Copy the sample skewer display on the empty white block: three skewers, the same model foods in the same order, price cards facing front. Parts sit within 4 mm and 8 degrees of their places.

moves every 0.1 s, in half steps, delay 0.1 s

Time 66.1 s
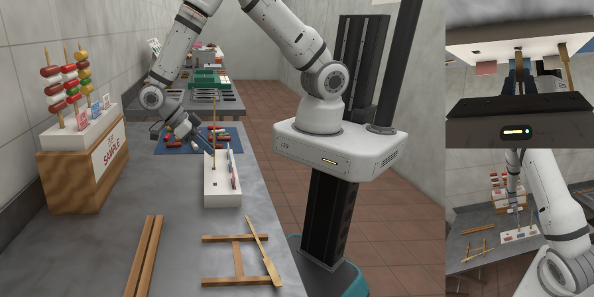C523 R494588448570571504494500600015e505470457

R498510499
R501510498
R500500500
hold
hold
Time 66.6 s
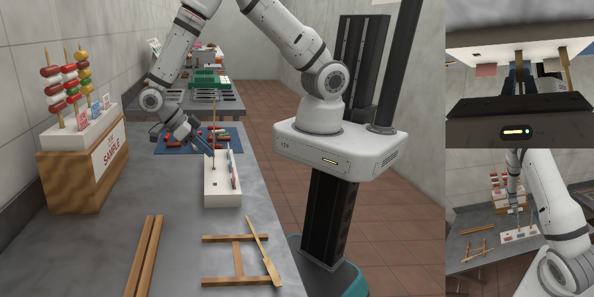C523 R493590448571571504494500600015e504472457

hold
hold
hold
R503494500
R503490500
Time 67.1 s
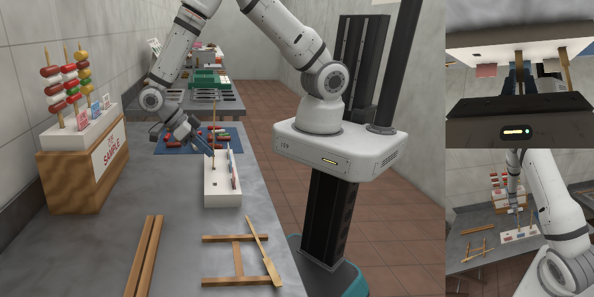C523 R493590448570571504494500600015e504471457

R507484500
R512482501501500498500
R512486501
R509494502
R504498501
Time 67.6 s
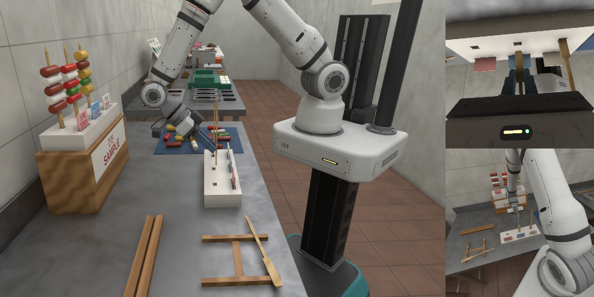C523 R496586448571571504494500600015e507469458

hold
R500498500502500501500
hold
hold
hold
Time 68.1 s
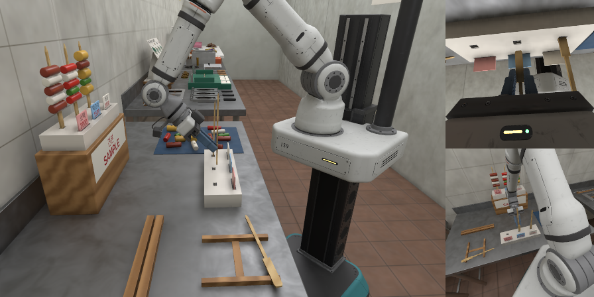C523 R496586448570571505494499600015e507468458

R500502500
R497504500
R496506499498500499500
R493506500
R493508500
R493508500498500499500
